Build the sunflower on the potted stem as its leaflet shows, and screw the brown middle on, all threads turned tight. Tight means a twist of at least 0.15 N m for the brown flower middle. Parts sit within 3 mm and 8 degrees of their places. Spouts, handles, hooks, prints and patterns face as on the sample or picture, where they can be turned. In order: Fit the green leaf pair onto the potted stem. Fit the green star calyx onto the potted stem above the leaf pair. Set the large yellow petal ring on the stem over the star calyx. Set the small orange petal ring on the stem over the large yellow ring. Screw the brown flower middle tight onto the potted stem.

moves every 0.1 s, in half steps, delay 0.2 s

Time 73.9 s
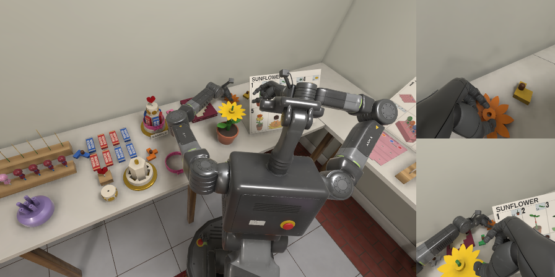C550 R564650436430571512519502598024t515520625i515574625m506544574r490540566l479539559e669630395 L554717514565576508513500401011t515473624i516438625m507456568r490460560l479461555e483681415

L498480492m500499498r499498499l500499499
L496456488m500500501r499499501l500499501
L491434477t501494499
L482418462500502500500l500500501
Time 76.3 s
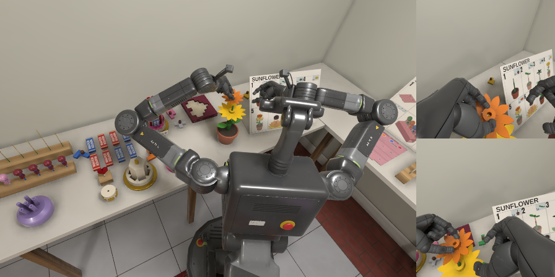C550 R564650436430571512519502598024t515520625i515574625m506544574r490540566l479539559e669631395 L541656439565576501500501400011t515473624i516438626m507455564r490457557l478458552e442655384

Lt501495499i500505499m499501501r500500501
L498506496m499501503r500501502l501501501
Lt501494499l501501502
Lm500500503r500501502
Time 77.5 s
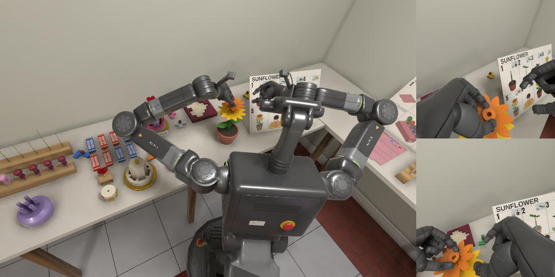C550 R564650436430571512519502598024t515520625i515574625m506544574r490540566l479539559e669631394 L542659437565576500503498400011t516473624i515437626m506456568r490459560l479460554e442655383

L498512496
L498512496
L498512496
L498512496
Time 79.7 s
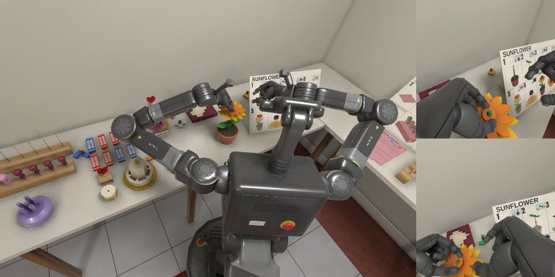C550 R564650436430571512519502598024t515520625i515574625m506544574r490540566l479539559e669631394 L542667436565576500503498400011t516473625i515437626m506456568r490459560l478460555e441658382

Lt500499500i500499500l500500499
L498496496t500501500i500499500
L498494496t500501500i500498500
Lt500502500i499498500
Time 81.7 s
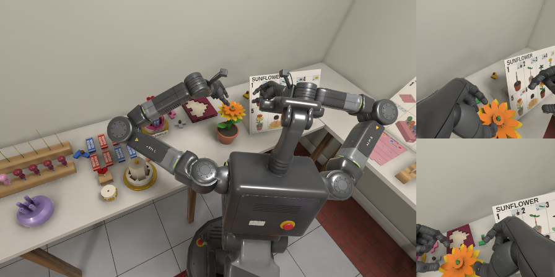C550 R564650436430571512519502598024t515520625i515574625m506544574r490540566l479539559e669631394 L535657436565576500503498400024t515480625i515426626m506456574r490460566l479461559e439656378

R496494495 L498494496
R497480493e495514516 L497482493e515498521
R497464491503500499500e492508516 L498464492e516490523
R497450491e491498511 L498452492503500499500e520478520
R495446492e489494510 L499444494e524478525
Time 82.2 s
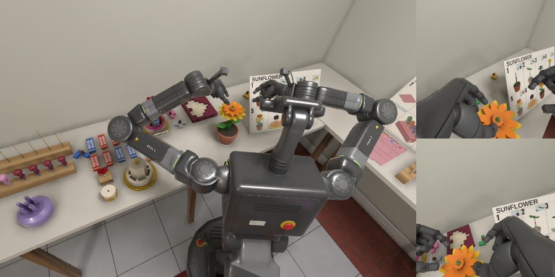C550 R564646435430571512519501598024t515520625i515574625m506544574r490540566l479539559e669630395 L535653436565576500503498400024t515480625i515426626m506456574r490460566l479461559e440655379

R495444497e490486505 L498444496e524472522
R497452498e491484503 L498452499e523472520
R497458498e494484501 L497458498e519472515
R498462496e494484501 L498462496e519474515
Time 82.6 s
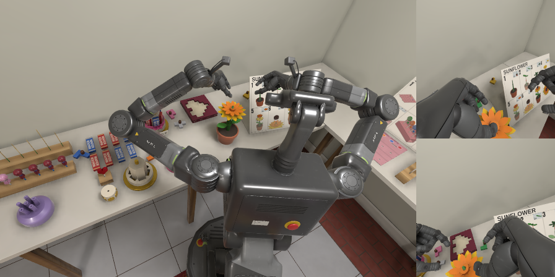C550 R564635435431571513519501598024t515520625i515574625m506544574r490540566l479539559e667624395 L535642436565576501503499400024t515480625i515426626m506456574r490460566l479461559e442648379

R498462496e494484501 L498460496e521474516
R497460498e494482501 L498460499e521472516
R497458498e493482500 L498460499e522470514
R497458498e492480502 L498458496e521472516
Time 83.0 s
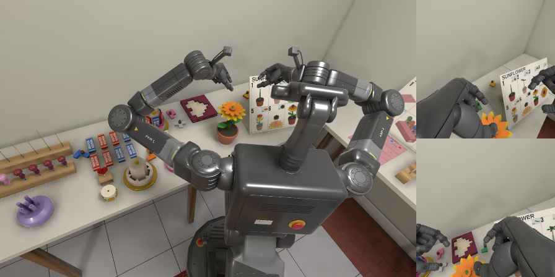C550 R564627435431571513519501598024t515520625i515574625m506544574r490540566l479539559e667618393 L535634436565576501503499400024t515480625i515426626m506456574r490460566l479461559e443641379

R497460498e492482502 L497458498498500499500e522472517
R497458498e491482503 L497458498e525474521
R497464498497500501500e491488506 L498464499e525480521
R496474500e491492506 L498474499500500500500e522486517
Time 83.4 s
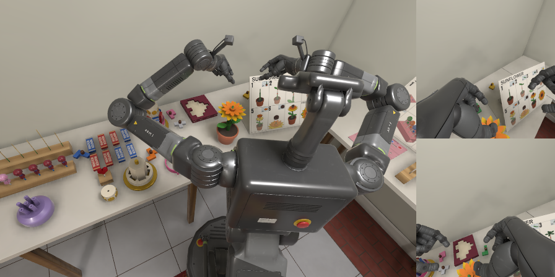C550 R564618435431571513519501598024t515520625i515574625m506544574r490540566l479539559e666612392 L535625436565576500503498400024t515480625i515426626m506456574r490460566l479461559e445635379

R496486500e492502505 L498484499e521494516
Re495512511 L497496498e522510521
Le521516523
L498500496
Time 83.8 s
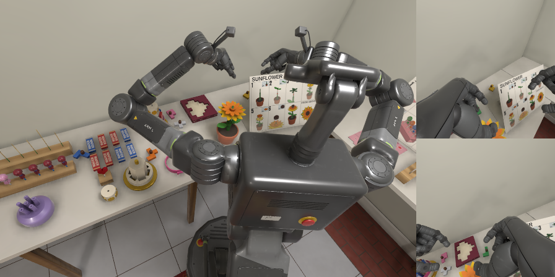C550 R564615436430571512519502598024t515520625i515574625m506544574r490540566l479539559e665609392 L535622436565576500503498400024t515480625i515426626m506456574r490460566l479461559e446632379

L498496496500500500500
hold
B500500501
B499501508
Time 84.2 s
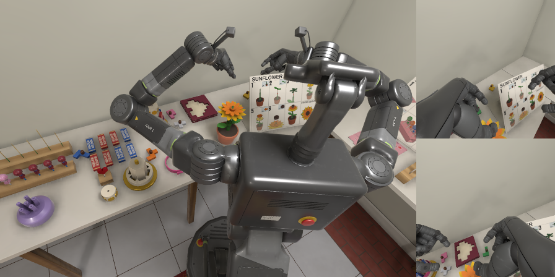C550 R564615436430571512519502598024t515520625i515574625m506544574r490540566l479539559e665609393 L535622436565576500503497400024t515480625i515426626m506456574r490460566l479461559e447633380

B498504521
B496506537
B495508550
B494510560
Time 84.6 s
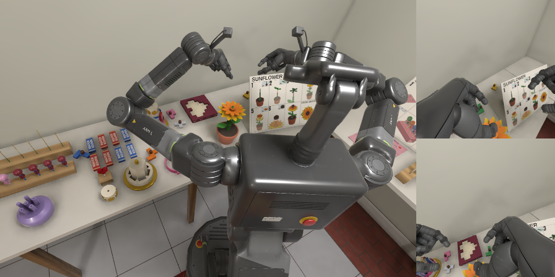C550 R554615434430571506511502599024t515520625i515574625m506544574r490540566l479539559e659609398 L525622432565576505511497401024t515480625i515426626m506456574r490460566l479461559e442633371

B493511567
B493511571
B493511571
B494510566
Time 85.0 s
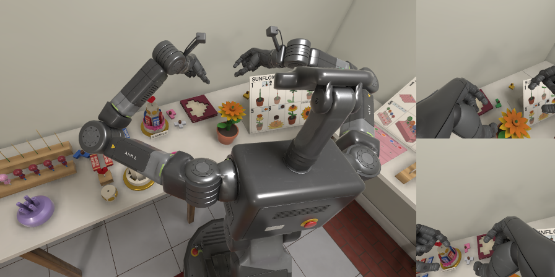C550 R530614427430571494493502600024t515520625i515574625m506544574r490540566l479539559e636609412 L501621420563576517528498404024t515480625i515426626m506456574r490460566l479461559e430633342

B495508559
B495507549
B496505536
B498503521
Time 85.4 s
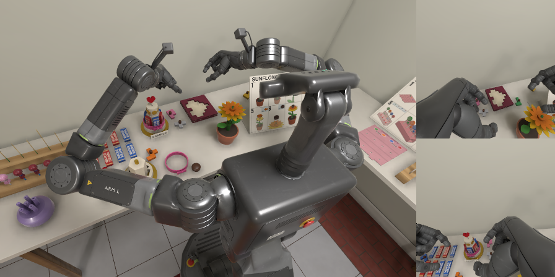C550 R505615415432571480474502597024t515520625i515574625m506544574r490540566l479539559e614609421 L479622403559576528546497411024t515480625i515426626m506456574r490460566l479461559e424634315

hold
hold
hold
hold
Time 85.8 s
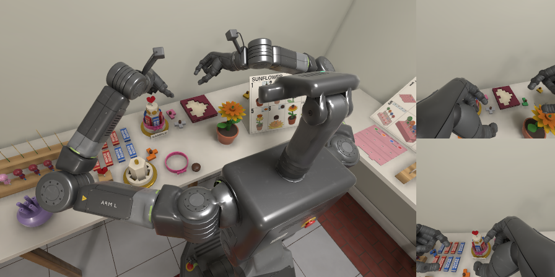C550 R503615414433571479472502596024t515520625i515574625m506544574r490540566l479539559e609609422 L477622402558576530548497412024t515480625i515426626m506456574r490460566l479461559e424634309

hold
hold
hold
hold
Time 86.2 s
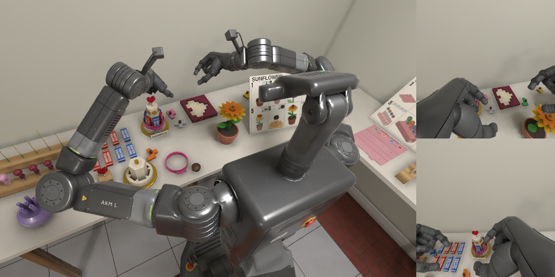C550 R503615414433571479472502596024t515520625i515574625m506544574r490540566l479539559e609609422 L477621401558576530548497412024t515480625i515426626m506456574r490460566l479461559e424634309

R498514492500502496500t500498499i500501500 L500514500501500498500t500498500i500504500
R500532486503502492500t500493499i500507500 L504528505502500497500t500494500i500507500
R499558476504504486500t500493500 L507552512505500492500i500506499
R498580470504506479500 L510572521508500488500t500497500i500505499
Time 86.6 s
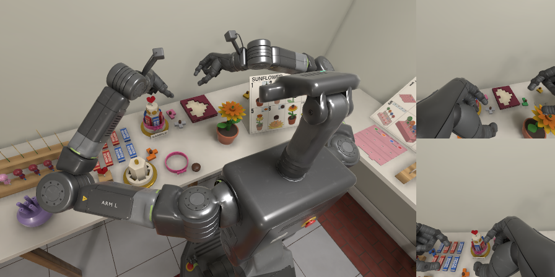C550 R503619413435573480473502596030t515516624i515578625m506544574r490540566l479539559e608609422 L477625402559575530548498412018t515477625i515431626m506456574r490460566l479461559e424635308

R497598465506506473500 L513592528509502487500t500498500i500501500
R498604463507508471500 L514600530510502485500
R499608461505508470500 L517604532510500485500
R500610460505508470500 L517606532511500483500
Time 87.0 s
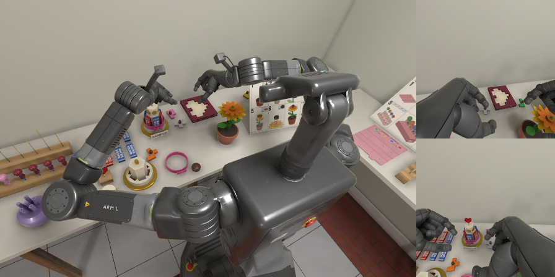C550 R503635407446583485477502597035t515512624i515581625m506544574r490540566l479539559e601611422 L480639408565568533547498412015t515474625i515433626m506456574r490460566l479461559e425645305

R499612461505508470500 L516606534511500483500
R499612461507508471500 L516606534510500485500
R499612461507508471500 L516606534510500485500e533566526
R499610461505508470500 L517604532510500485500
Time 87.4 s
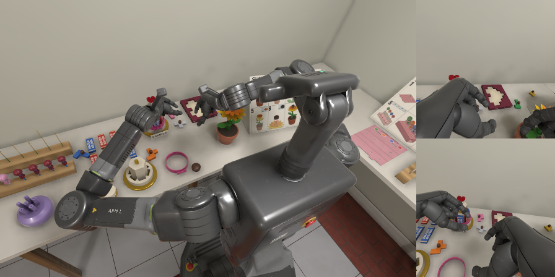C550 R504657401463592491483503599035t515512624i515581625m506544574r490540566l479539559e589616422 L484660415572559537547499412014t515474625i515432626m506456574r490460566l479461559e429658304

R499612461505508470500 L517598530510500485500
R498610463505508470500 L514588526509500487500
R499610461507508471500 L509564520507500490500
R499610464507508471500 L504544512504500493500
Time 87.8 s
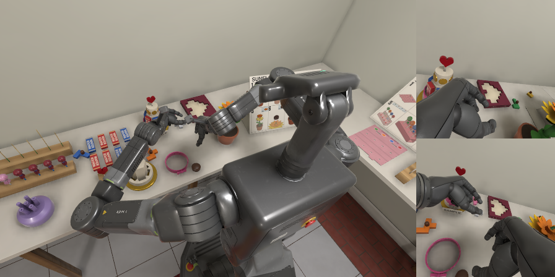C550 R505680394482598496489502599035t515512624i515581625m506544574r490540566l479539559e574624418 L488678422578549540546499411014t515474625i515432626m506456574r490460566l479461559e434669305

R499606468505506477500 L501520506
R499598476504504483500 L498508499
R500576486502502489500
R500550493
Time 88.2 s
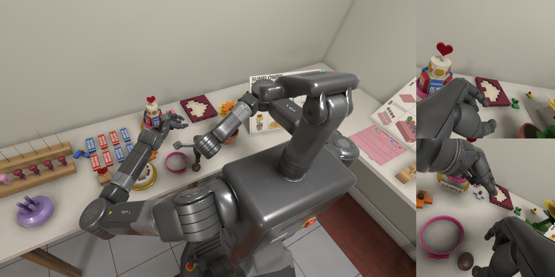C550 R506701388498600500493500600035t515512624i515581625m506544574r490540566l479539559e562634412 L489684424579545541546500411014t515474625i515432626m506456574r490460566l479461559e437672306

R499526497
hold
hold
hold
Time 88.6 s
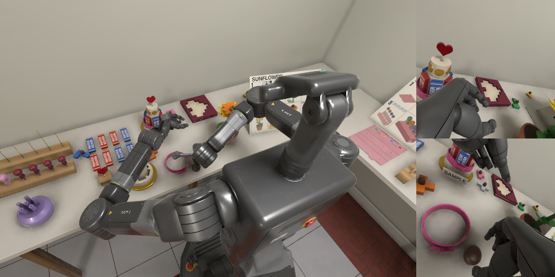C550 R506707388500600500494500600035t515512624i515581625m506544574r490540566l479539559e561638411 L489684424579546541546500411014t515474625i515432626m506456574r490460566l479461559e437672306

hold
hold
R497502501 L497502498
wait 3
R498514496
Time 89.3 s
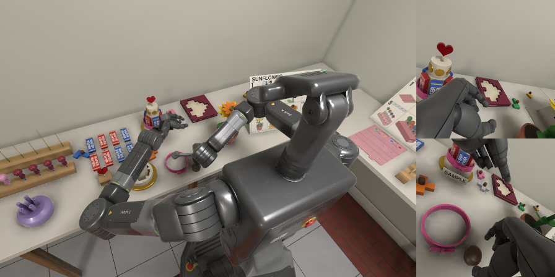C550 R506707388500600500494500600035t515512624i515581625m506544574r490540566l479539559e561638411 L489684424579546541546500411014t515474625i515432626m506456574r490460566l479461559e436672306

R498528496e522532507
R499538494
R499538497
R499530497e521522509
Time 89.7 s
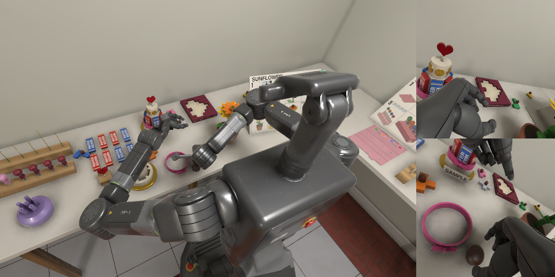C550 R506712388500600500494500600035t515512624i515581625m506544574r490540566l479539559e562642410 L489684424579546541546500411014t515474625i515432626m506456574r490460566l479461559e436672306

R499522497e523524508
Re522516510
hold
hold
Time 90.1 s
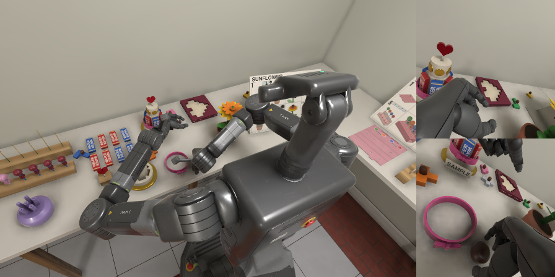C550 R506716388500600500494500600035t515512624i515581625m506544574r490540566l479539559e562647409 L489684424579546541546500411014t515474625i515432626m506456574r490460566l479461559e436672306

hold
R498504496t500504500i500497500
R498506496t500506500i500495500
Rt500506500i500495500
Rt500504500i500495500
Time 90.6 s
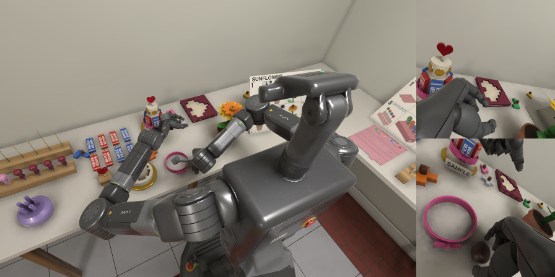C550 R506716388500600500494500600031t515516624i515578625m506544574r490540566l479539559e562647409 L489684424579546541546500411014t515474625i515432626m506456574r490460566l479461559e436672306

R498502499t500504500i500496500
Rt500504500i500496500
Rt500501500i500496500
Rt500503499
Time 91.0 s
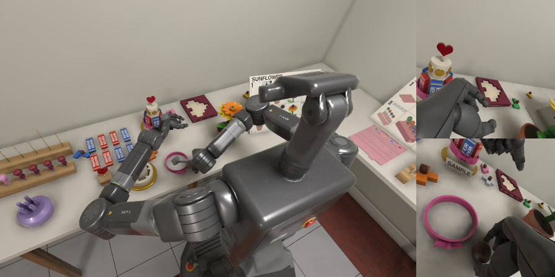C550 R506716388500600500494500600024t515520625i515574625m506544574r490540566l479539559e562647409 L489684424579546541546500411014t515474625i515432626m506456574r490460566l479461559e436672306

Rt500507499i500493499m500500498r500500498l500500498
R499502497t501512498i501490498m500500497r500500497
Rm500500497r500500497l501500497
Rt501512498i501488498m500500497r500500497
Rm500500497r500500497l501501498
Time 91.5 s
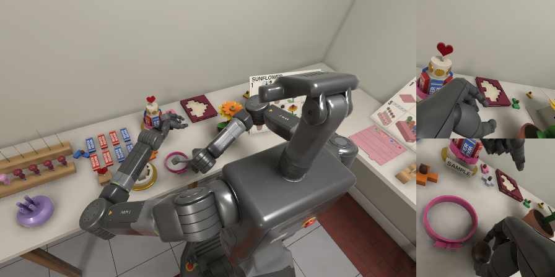C550 R506717388500600500494500600023t515521624i515573625m506544571r490540563l479539557e562647409 L489684424579546541546500411014t515474625i515432626m506456574r490460566l479461559e436672306

Rm501500497r500500497l500500498
Rm501500497r500500497l500500498
hold
Rm500500497r500501498l500501498
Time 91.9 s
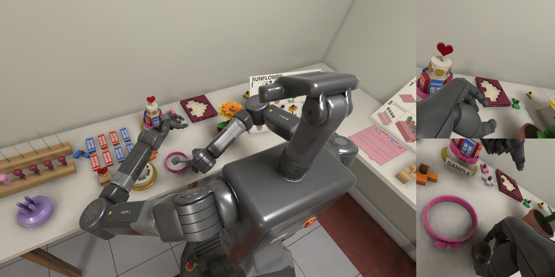C550 R506716388500600500494500600022t515521624i515572625m506544568r490540560l479540554e562647409 L489684424579546541546500411014t515474625i515432626m506456574r490460566l479461559e436672306

R499494497 Lt500498499i500503499
R499480497 Lt500494498i500507498m500501499r500500499l500499500
R502458504500498500500m500501498r500501498l500501499 Lt500498500i500503500m500501501r500499500l500500501
R510434514500494500500 Li500501500m500500501r500499500
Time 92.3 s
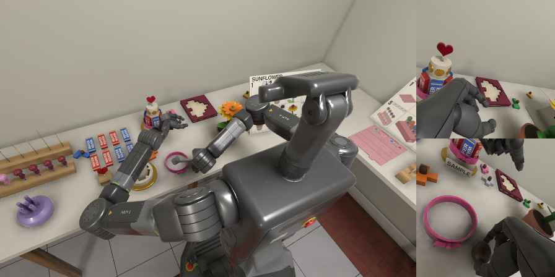C550 R506714388500600500494500600023t515521624i515572625m507544564r490541558l478541552e562646410 L489684424579546541546500411008t515470623i515437625m506456573r490460566l478461559e436672306

R522416529500490500500 Lt500496499i501504499m500500499r500500499l501500499
R534410543501486498500r499502499l500500499 Lt500501500i500501500m500499500r500501500l501500500
R540412552501484498500 L504504498t500497499i500503499l500500499
R544412557500482500500e614436545 L514508497t499502501i499497501m500500501r500500501l500500501
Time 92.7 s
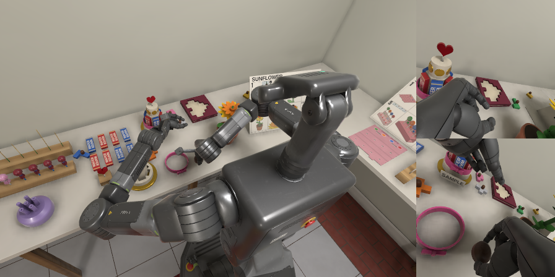C550 R511698395500600500486500599023t515521624i515572625m507545563r490542556l478542551e569635416 L489684424579546541546500411007t515469623i516438625m507456573r490460565l479461559e436672306

R545412555500480500500 L534516496t500498500i500501500l500499500
R545412555500480500500 L555526495t501494499i501505499m500500497r500499498l500499498
R544414554500482500500 L574534496t500501500i500498500m499500500r499500500l500500501
R542412556500482500500 L589540495t500503501r500500501l500500501
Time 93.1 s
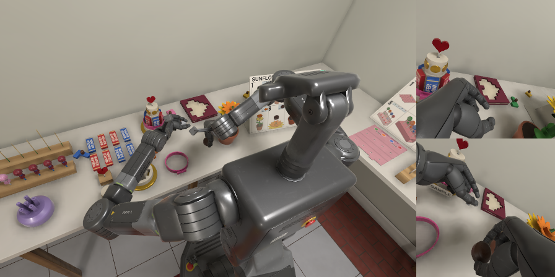C550 R519682405500600500475500597023t515521624i515572625m507545563r490543556l478541551e588622422 L495687424579546541546500411004t515467623i516440625m507456573r490460565l479461559e440676307

R544412557501482498500 L596542495m500500502
R546414558501480498500 L598542496
R550422563500480500500 L595536504502500501500
R554434571500478500500 L596530517e591550551
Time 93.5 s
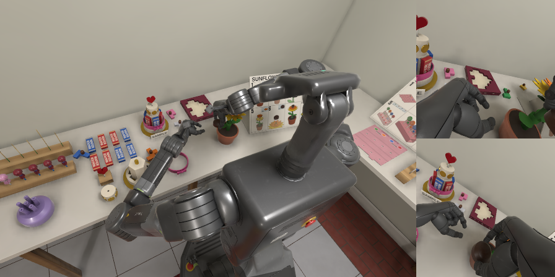C550 R528665417500600500463500593023t515521624i515572625m507545563r490543556l478541551e608612423 L514694424579546541546500411009t515470624i516436625m506456574r490460566l478461560e453689309

R558454573500476500500 L591522528e589538562
R556472572500476500500 L584516533e585526564
R544494557500480500500 L565510528e573516557
R523516531 L545504519e556508546
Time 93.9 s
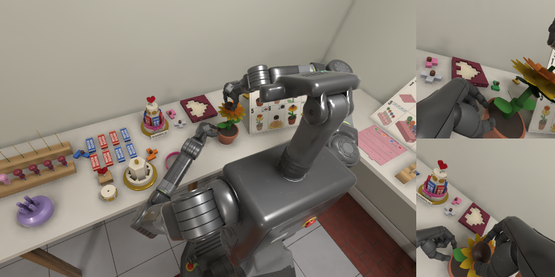C550 R540655432500600500449500586023t515521624i515572625m507545563r490543556l478541551e629611419 L532699429579546541546500411009t515470624i516436625m506456574r490460566l478461560e468697317

R506526509 L524504511e537504536
L508504503e523500527
L499506497e516498520
L498508496e515498517
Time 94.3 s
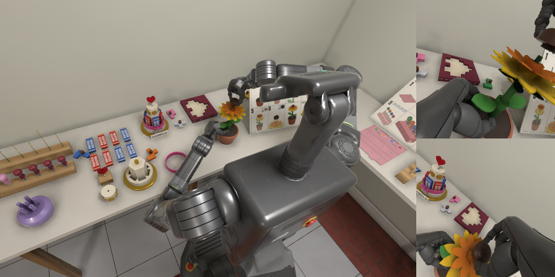C550 R543658436500600500445500583023t515521624i515572625m507545563r490543556l478541551e634614418 L539700433579546541546500411009t515470624i516436625m506456574r490460566l478461560e474699321

L498514496e514500516
L497516498e514500516
L497518498e515500514
L498522496t498500500e516500515
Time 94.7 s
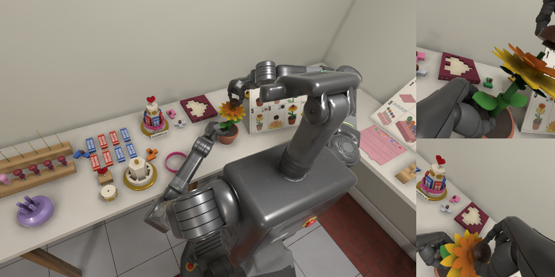C550 R543658436500600500445500583023t515521624i515572625m507545563r490543556l478541551e634614418 L539702433579546541546501411009t517470625i516436625m506456574r490460566l478461560e475699320

R498502496 L498524496e516502515
Lt496500500e516502515
L499522497t497496499i499501500r500500499
Lt497492498i499505499m500500498r500500498l501500498
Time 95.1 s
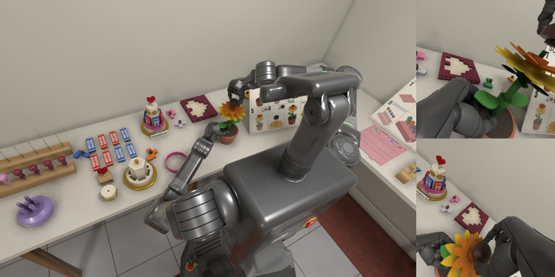C550 R543658436500600500445500583023t515521624i515572625m507545563r490543556l478541551e634614418 L538702433579544542546502411009t518470625i517437625m506456574r490460566l478461560e475699320

Lt498488497i500508498m500500497r500500497
Lt498491497m500500497r500500497l501500497
L500526493t498497499i500505499m500500497r500500497
Rt500512498 L501528491t498503501i499502500m500500497r500500497l500500498
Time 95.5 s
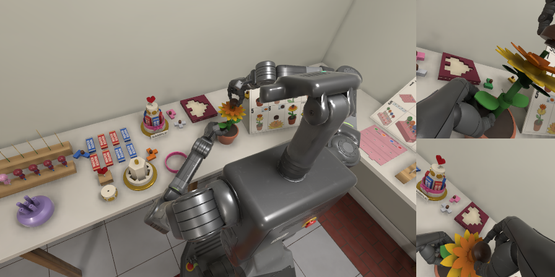C550 R543658436500600500445500583023t515521624i515572625m507545563r490543556l478541551e634614418 L538702433579544542546502411000t518461622i517440624m506456572r490460564l479461557e475699320

L501528491t498505501i499500500m500500497r500500497l500500498
L503528492494500501500t497506501i498499500m500500497r500499498
Lt497506502m500500499l500499499
Lt497506502i498498501m500500501r499499501l500500501
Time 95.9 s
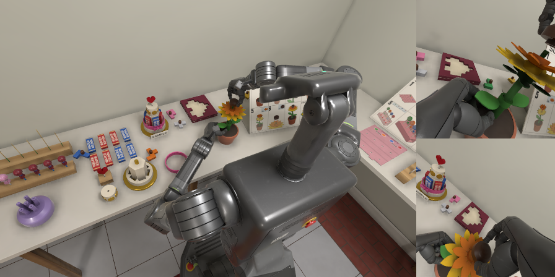C550 R543658436500600500445500583023t514521624i515572625m507545563r490543556l478541551e634614418 L538702433579544543546503411000t518462622i517440624m506456568r491460560l479460555e475699319

Lm500500502
R498502496t500510498i501491498 L500530493m500500502r500500502l500500502
R498506496t500508499i501492499 L502534494t497505501m500500502
R497510498t500507499i501493499m500500501r500500501l501500501 Li498497501m500500502r500501502
R497512498t501506499i501494499 L503536492l501501501
R497512498m500500502r500499502l501500502 Lm500500502r500500502
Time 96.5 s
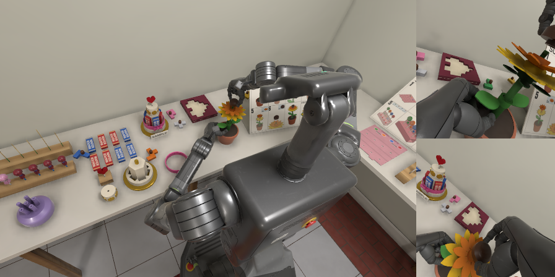C550 R543658436500600500445500583023t514521624i515573625m507545563r490543556l478541551e634614418 L538702433579543543546503411001t519464623i517441624m506456570r490459562l478460557e475700319

R498512496t501506499i501494499 Lt496505501l500500501
R499512497t501505499i501495499m500499502r500499502l500499501 Lr500500501l500500501
R499510497m500499502l500499501 Li498496501
R498508499
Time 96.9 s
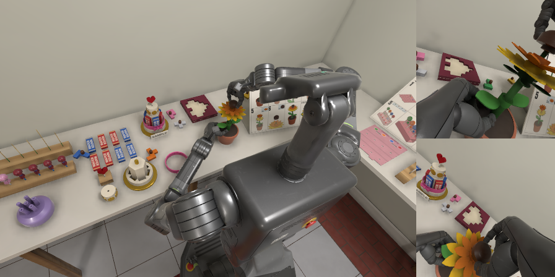C550 R543660436500600500445500583024t514520624i515573625m507545565r490542558l478541553e634615418 L538702433579543543546503411002t519465623i518441624m506456572r490459564l479461558e476700319

Rm500500501r500500501l501500501 Lm500500501
Rm500500501
Lr500500501
Ri500496500 L502536494
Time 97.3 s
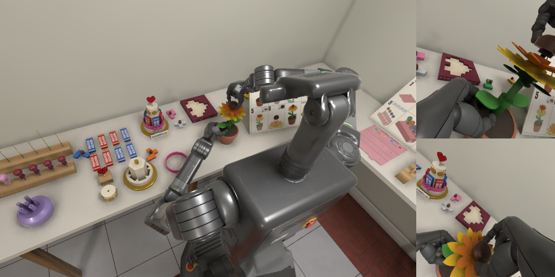C550 R543661436500600500445500583023t514520624i516573625m507544567r490542560l479541554e634616418 L538702433579543543546503411002t519465623i518440624m506456573r490460565l479461558e476700319

Rt501507499i500494499m500500501r500500501l500500501 Lt496504501
R499502497500508500500t501511498i500490498m500500499r500500499l500500499
R498502499500520500500t501512498i501488498m500501498r500501498 Lr500500499
R498502499500542500500m500500497l500501498 Li498497501m500500499
R498502499500562500500t501512498m500500497r500501498l500501498
R498502499499586497500m500501498r500500498
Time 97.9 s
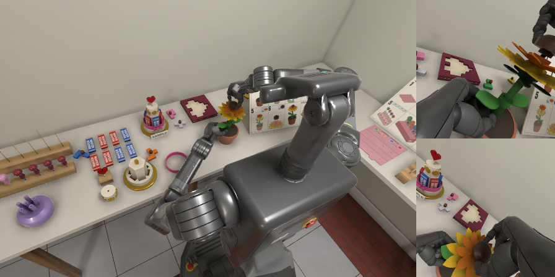C550 R543661436500600500457500590023t515521624i515572625m507544565r490543558l478541553e631615419 L538702433580543543546503411002t519465623i518440624m506456573r490460565l479461558e475700319

R498502499499602497500r500500498e421482516
R498502496500612500500e413454506
R498502496500614500500e416424491
R499502497500616500500e414412478 L503538492
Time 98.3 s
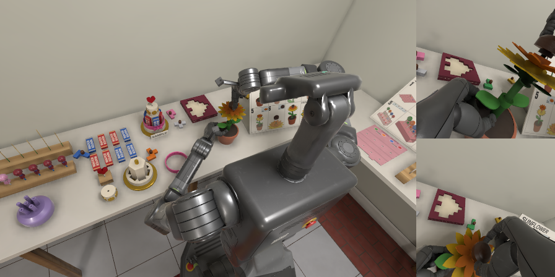C550 R543662436500600500519500598023t514521624i515572625m507545563r490543556l478541551e614610422 L538703433580543543546503411002t519466623i518441624m506456572r490460564l479461558e475699319

R499502497501616498500e418416468 Li497496501
R499502497501614498500e421428463
R499502497500614500500e436460473
R499502497499616502500
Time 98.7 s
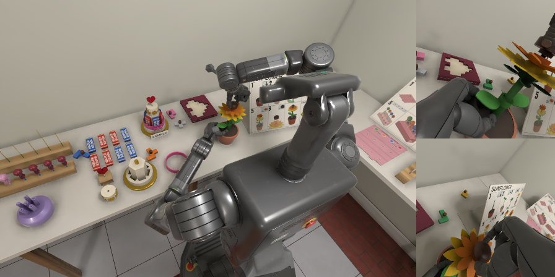C550 R543662436501600500583499556023t515521624i515572625m507545563r490543556l478541551e594592415 L538703433580543543546503411002t519466623i518441624m506456572r490460564l479461558e476700319

R499502497499614502500
R499502497500612500500e487536513
R499502497500614500500 Lt496503501i498497501
R499502497500614500500
